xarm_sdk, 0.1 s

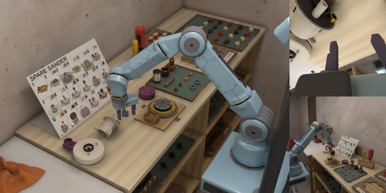R 581 183 922, 0 0 -100, -47 -88 0, 56. Base. Camera -183 1172 1948, 44 -67 -60, -84 -54 -1
arm.set_servo_cartesian([581.5, 182.5, 921.6, -180.0, 0.1, -28.2])
arm.set_gripper_position(660)
base.move(0.0, 0.0, 0.0)

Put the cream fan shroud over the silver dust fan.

arm.set_servo_cartesian([596.8, 232.7, 920.6, -179.5, -0.1, -34.2])
